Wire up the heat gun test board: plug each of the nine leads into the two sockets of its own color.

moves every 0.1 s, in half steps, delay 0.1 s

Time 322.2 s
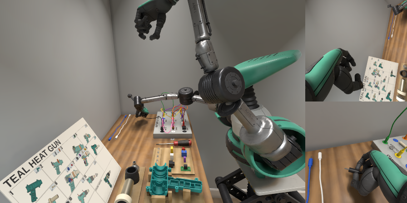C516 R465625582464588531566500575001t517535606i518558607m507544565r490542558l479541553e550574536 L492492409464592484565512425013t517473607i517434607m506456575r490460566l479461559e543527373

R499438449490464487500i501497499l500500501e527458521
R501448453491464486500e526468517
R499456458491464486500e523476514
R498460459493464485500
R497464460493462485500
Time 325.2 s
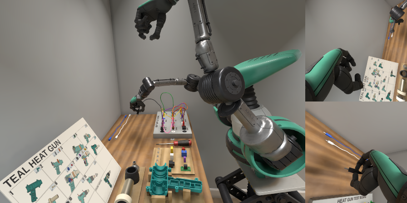C516 R472593518514594532408500539002t518534606i519557608m507544566r490542558l478541553e561553539 L492492408464592484565512425013t517473607i517434607m506456575r490460566l479461559e543527373

R529492447515464496500
R532492444515464496500
R537492436516464498500t501504499i500497499
R539490434514468500500e508482497
R526492456508480500500e506486497
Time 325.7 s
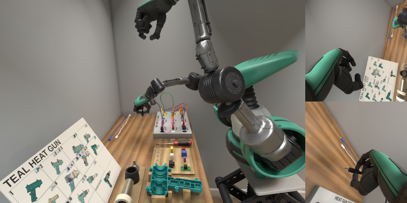C516 R479591504504588548400500507002t518534606i519558608m507544566r490542558l478541553e563551540 L492492409464592484565512425013t517473607i517434607m506456575r490460566l479461559e543526373

R511496483504492499500t500504498i500496498m500500499l501500500
Rt500503498
hold
Ri501497498
Rm500500501
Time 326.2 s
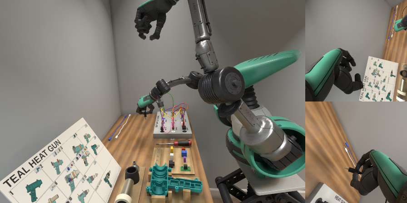C516 R482590499499585552400500498001t518534606i518557608m507544565r490542558l478541553e564550539 L492492409464592484565512425013t517473607i517434607m506456575r490460566l479461559e543527373

B497500500
B488500500
L503498500 B474500500
B459500500
B447500500
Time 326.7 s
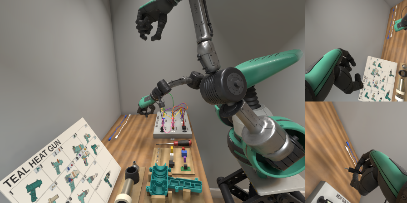C516 R487591498500585552400501498001t518534606i519557607m507544566r490542558l479541553e573550538 L496493408465592484566512425013t517473607i517434607m506456575r490460566l479461559e553526372

B440500500
B439500500
B442500500
B450500500
B461500500
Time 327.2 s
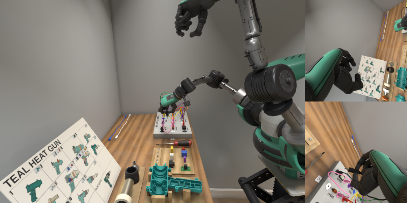C516 R519589495499585552400500498001t518534606i519557607m507544566r490542558l478541553e602550535 L529492405464592484565513425013t517473607i517434607m506456575r490460566l479461559e582526369

B476500500
hold
hold
hold
hold
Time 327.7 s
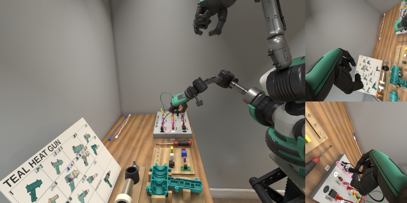C516 R527590494499585552400500498001t518534606i519557607m507544566r490542558l479541553e608550535 L536492404464592484565512425013t517473607i517434607m506456575r490460566l479461559e588527368

hold
hold
hold
hold
hold
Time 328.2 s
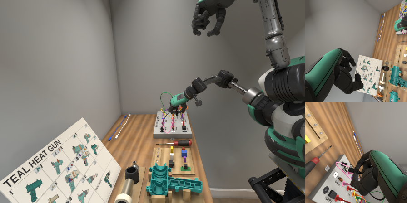C516 R527589494499585552400500498001t518534606i519557607m507544566r490542558l478541553e608549535 L537492404464592484565513425013t517473607i517434607m506456575r490460566l479461559e588526368

hold
hold
R518516504506486503500
R533536509510472504500
R537544514513466504500
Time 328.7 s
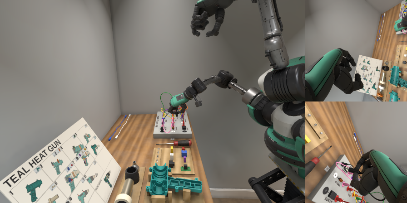C516 R529592495495584554400499492001t518534606i519557607m507544566r490542558l478541553e612552539 L536492404464592484565512425013t517473607i517434607m506456575r490460566l479461559e588526368

R531536514513466504500
R526532511511466505500
R523530511511466505500
R521528515511466505500
R519526518511466508500
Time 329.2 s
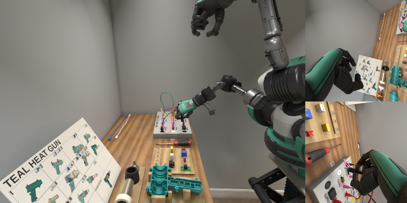C516 R535601498474577558408497462001t518534606i519557607m507544566r490542558l479541553e624562548 L537492404464592484565512425013t517473607i517434607m506456575r490460566l479461559e588526368

R517526522510466510500
R515528525510466510500
R513530532507466510500
R509532539507470510500
R508530544506478508500
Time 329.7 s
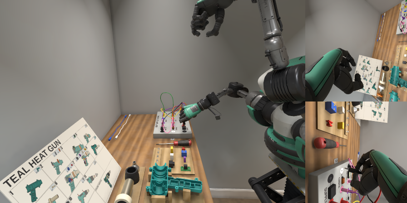C516 R538607505451569553423495436001t518534606i519557607m507544566r490542558l478541553e643577555 L536492404464592484565512425013t517473607i517434607m506456575r490460566l479461559e588526368

R505530544
R503520528501496501500
R502508513
hold
hold
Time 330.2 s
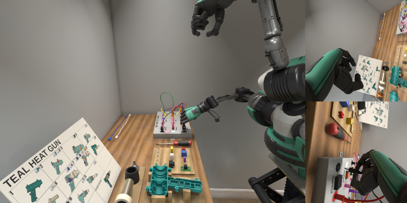C516 R539612512445566551429494430001t518534606i519557607m507544566r490542558l479541553e650582555 L537492404464592484565512425013t517473607i517434607m506456575r490460566l479461559e588526368

hold
R499512499
R499524499
R500526500
R500520500
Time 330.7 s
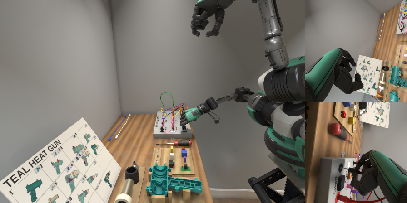C516 R539616512445566551429494430001t518534606i519557607m507544566r490542558l478541553e650582555 L536492404464592484565512425013t517473607i517434607m506456575r490460566l479461559e588526368

R500512500
R501508499
R506504494
R510502490499500499500
hold
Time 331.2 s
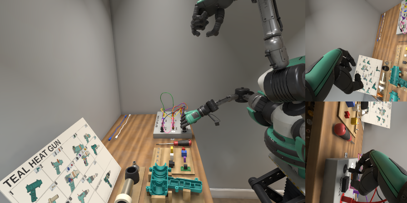C516 R539618511445567550429494430001t517534606i519558607m507544566r490542558l478541553e650583555 L537492404464592484565512425013t517473607i517434607m506456575r490460566l479461559e588526368

hold
R501502499 L500500500
hold
hold
Rt500504499i500496499m500500499
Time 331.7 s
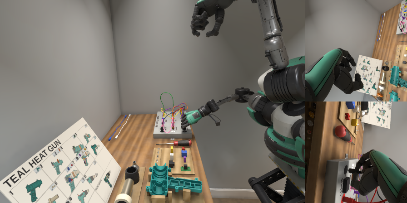C516 R540618510445567550429494430001t517534606i519558607m507544566r490542558l479541553e650583555 L537492404464592484565512425013t517473607i517434607m506456575r490460566l479461559e588527368

Rt501506497i501494497
Rt502513493i502487493r500500501
Rt503522486i504480486
R503506500t504527481i504475480m500500499r500501499l500500499
R504514501m500501498r500501498
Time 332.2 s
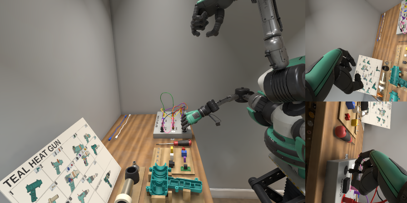C516 R540619510445567550429494430000t516536606i520558609m507544565r490542559l478541553e650583555 L536492404464592484565512425013t517473607i517434607m506456575r490460566l479461559e588527368

R501520501t505525483i504476481r500501498l500501498
R500522503t506527480i506473478r500501498
R501524501m500500499
R501524501
R501522501
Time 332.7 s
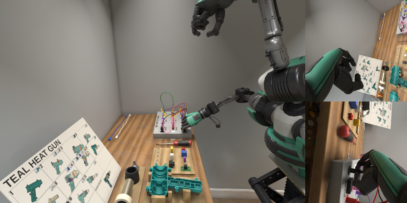C516 R540622510445567550429494430000t514537605i518558609m507545563r490543556l478542551e651583555 L537492404464592484565513425013t517473607i517434607m506456575r490460566l479461559e588527368

hold
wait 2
R501510501t507523484i506475481m500500501r500500501
R501504499t505512494i503486490m500499505r500500503l500500502
R501502499t504497501i500502498m499499509r500496506l501497505
R501498499t503491502i499508499m499501507r500497508l501496506
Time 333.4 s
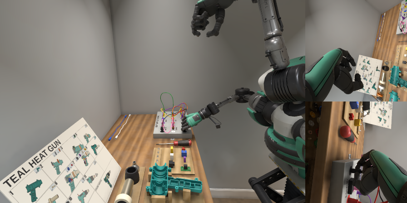C516 R540622510445567550429494430000t515537605i519558609m507544566r490543558l478542552e650583555 L536492404464592484565512425013t517473607i517434607m506456575r490460566l479461559e588527368

R506492497t503489502i498509500m500500506r500498507l501498506
R506482494m500499504r500500506
R508458491t500498500i499501500r500500504
R511434489m500500501r500501503
R511410489r500501500
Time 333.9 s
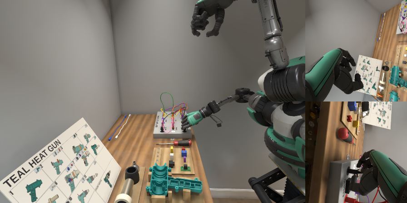C516 R541618509445567550429494430014t518527607i517567608m506543574r490540567l479539559e651583555 L537492404464592484565512425013t517473607i517434607m506456575r490460566l479461559e588526368

R508402491i500499500r500500498
R504432496
hold
R499498501
hold
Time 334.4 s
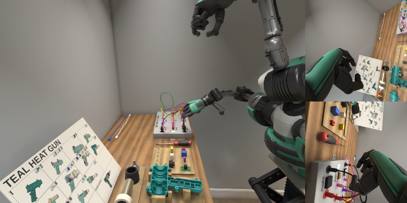C516 R543601507445567550429494430012t517528607i517566608m506543574r490540566l479539559e650581555 L537492404464592484565512425013t517473607i517434607m506456575r490460566l479461559e588526368

R500500500
hold
R501492482497504497500
R502478452493512490500
R499468429488520486500e412430487
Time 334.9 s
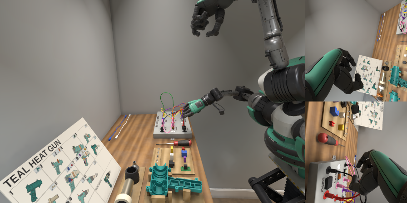C516 R543600505447569550427494432012t517528607i517566608m506543574r490540566l479539559e649580555 L537492404464592484565512425013t517473607i517434607m506456575r490460566l479461559e588526368

R492470428487524485500e405416477
R485474435487526485500
R478478440486526483500
R469478440484524485500
R459480436484522488500
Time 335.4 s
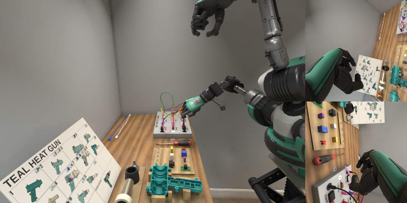C516 R540593487471582550413499451012t517528607i517566608m506544574r490540566l479539559e621558546 L537492404464592484565512425013t517473607i517434607m506456575r490460566l479461559e588526368

R462484444489518492500
R480490469
hold
R503500503499500501500
hold
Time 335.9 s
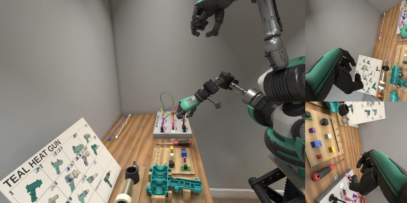C516 R535591479478585548409500459012t517528607i517566608m506544574r490540566l479539559e613553539 L536492404464592484565512425013t517473607i517434607m506456575r490460566l479461559e588527368

hold
B501499500
B506497500
B513494500
B520491500
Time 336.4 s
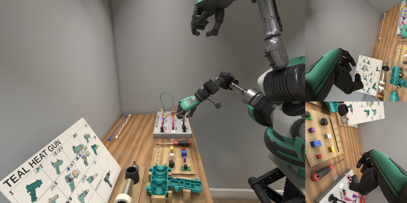C516 R534591480478585548409499459012t517528607i517566608m506544574r490540566l479539559e611553541 L536492405464592484565513425013t517473607i517434607m506456575r490460566l479461559e586526370

R493504504 B525488500
B531485500
B535483500
B537482500
B538482500
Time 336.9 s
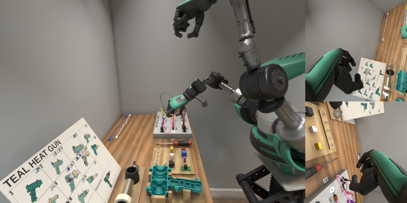C516 R518591490478585548409500459012t517528607i517566608m506544574r490540566l479539559e596553550 L519492415464592484565512425013t517473607i517434607m506456575r490460566l479461559e571527379

B538482500
B537482500
B535483500
B531485500
B526488500
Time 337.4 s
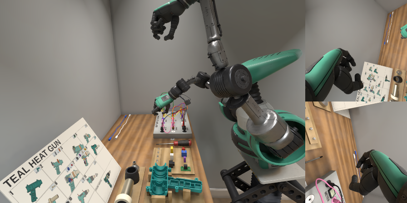C516 R500592500478585547409500459012t517528607i517566608m506544574r490540566l479539559e578553561 L501492426464592484565512425013t517473607i517434607m506456575r490460566l479461559e553526389

B520491500
B514494500
B507496500
hold
hold
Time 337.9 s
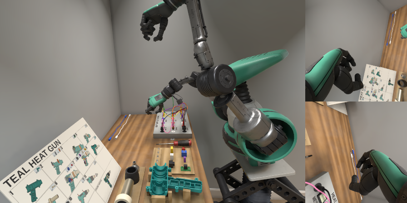C516 R494592504478585548409500459012t517528607i517566608m506544574r490540566l479539559e572553564 L495493429465592484566512425013t517473607i517434607m506456575r490460566l479461559e547526393

hold
hold
hold
hold
hold
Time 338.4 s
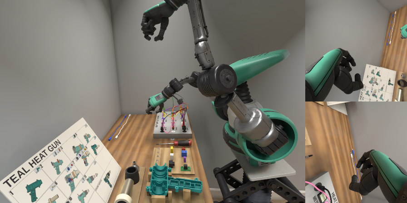C516 R494592504478585548409500459012t517528607i517566608m506544574r490540566l479539559e572553564 L496492429464592484565512425013t517473607i517434607m506456575r490460566l479461559e547527393

hold
R466502506489506495500
R429506512476514490500
R418508515470518488500
R428508514470518491500
